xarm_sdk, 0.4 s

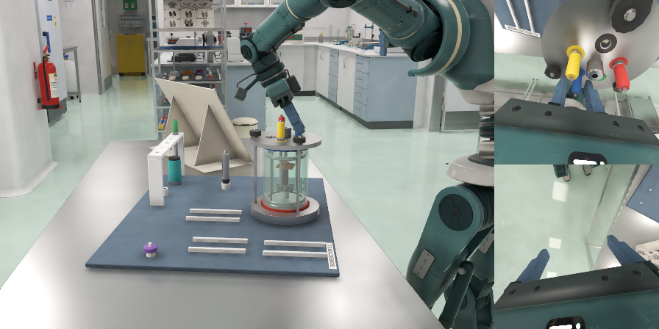R 407 -88 378, 0 0 -100, 0 100 0, 110. L 199 437 232, -28 -38 -88, 81 -58 0, 30. Base. Camera -744 1142 474, 83 -49 -27, -51 -86 0
right.set_servo_cartesian([407.2, -88.2, 378.1, -180.0, 0.0, 179.9])
right.set_gripper_position(850)
left.set_servo_cartesian([199.1, 437.3, 232.2, -180.0, 28.1, 54.2])
left.set_gripper_position(231)
base.move(0.0, 0.0, 0.0)

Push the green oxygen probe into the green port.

right.set_servo_cartesian([407.1, -88.3, 378.0, -180.0, 0.0, 179.9])
left.set_servo_cartesian([204.7, 439.6, 280.9, -179.8, 25.8, 53.3])
base.move(-0.1, 0.0, 0.0)
